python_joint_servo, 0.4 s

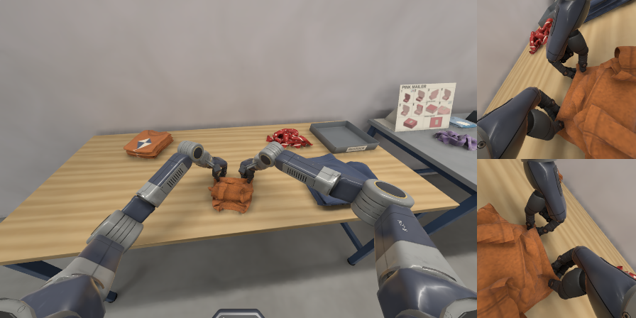R joints 23 75 -86 69 66 -55 15, 616 -43 840, -4 -3 -100, 84 55 -5, 3, tips 16 37 124, 27 57 126, 6 53 127, -10 40 61, -21 40 55. L joints 21 59 -55 65 54 -70 -13, 625 86 839, -4 3 -100, -75 66 5, 2, tips 15 -37 124, 25 -54 126, 6 -53 126, -10 -40 59, -21 -39 54. Torso joints 516. Base. Head 0 40. Camera 118 0 1386, 76 0 -65, 0 -100 0
right.servo_j([0.397, 1.310, -1.501, 1.198, 1.154, -0.956, 0.265])
right.gripper.move(0.003)
right.move_thumb(0.016, 0.037, 0.124)
right.move_index(0.027, 0.057, 0.126)
right.move_middle(0.006, 0.053, 0.127)
right.move_ring(-0.010, 0.040, 0.061)
right.move_little(-0.021, 0.040, 0.055)
left.servo_j([0.370, 1.028, -0.962, 1.136, 0.934, -1.215, -0.225])
left.gripper.move(0.002)
left.move_thumb(0.015, -0.037, 0.124)
left.move_index(0.025, -0.054, 0.126)
left.move_middle(0.006, -0.053, 0.126)
left.move_ring(-0.010, -0.040, 0.059)
left.move_little(-0.021, -0.039, 0.054)
torso.move(0.516)
base.move(0.000, 0.000, 0.000)
head.move(-0.001, 0.701)

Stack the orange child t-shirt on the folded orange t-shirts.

right.servo_j([0.409, 1.313, -1.495, 1.214, 1.153, -0.961, 0.266])
right.gripper.move(0.000)
right.move_thumb(0.021, 0.078, 0.101)
right.move_index(0.019, 0.036, 0.115)
right.move_middle(0.004, 0.029, 0.112)
right.move_ring(-0.010, 0.040, 0.058)
right.move_little(-0.021, 0.041, 0.052)
left.servo_j([0.381, 1.026, -0.957, 1.154, 0.931, -1.220, -0.222])
left.gripper.move(0.000)
left.move_thumb(0.021, -0.078, 0.101)
left.move_index(0.018, -0.030, 0.115)
left.move_middle(0.004, -0.032, 0.112)
left.move_ring(-0.010, -0.041, 0.057)
left.move_little(-0.021, -0.040, 0.052)
